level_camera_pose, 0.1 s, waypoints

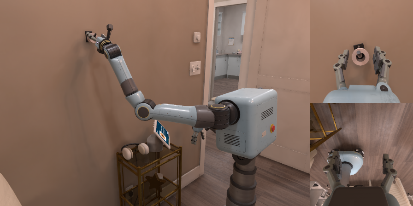R 349 810 1580, 8 99 -9, 74 0 67, 104. L -327 -22 1216, -55 -34 76, 72 26 64, 68. Camera 1451, 0 29 96, 100 1 0
R587703645508599491574500567104 L418495554445466576572526564068

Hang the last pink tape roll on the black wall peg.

R587702645507599492574500567104 L421495551445466576573526564068
